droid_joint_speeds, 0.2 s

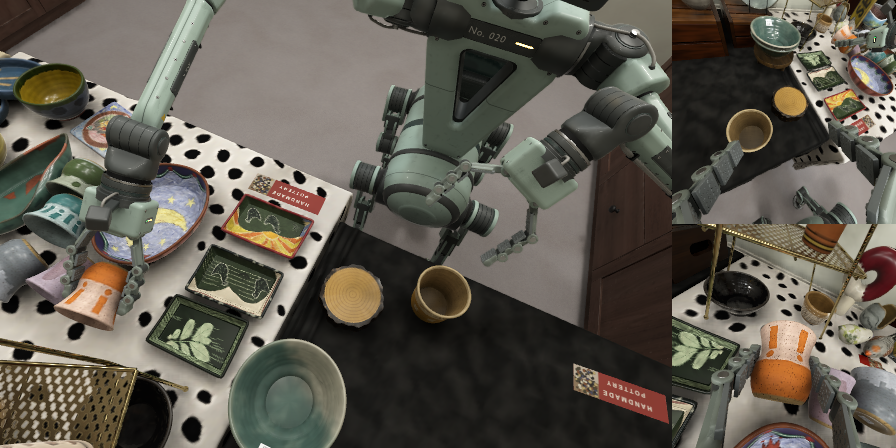R joints -63 134 38 63 -66 21 0, 828 -455 79, 78 0 -62, 11 -99 13, 69. L joints 80 38 -57 119 -109 82 65, 557 16 169, 51 -45 -74, -28 -89 35, 115. Torso joints 209. Camera 872 -105 628, -48 -10 -87, -36 93 9

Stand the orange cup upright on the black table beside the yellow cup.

[0.27, -0.23, 0.39, 0.07, 0.34, 0.52, -0.56, 0.49, 0.00, -0.20, 0.23, -0.36, 0.57, -0.06, 0.05, 0.10, 0.000]
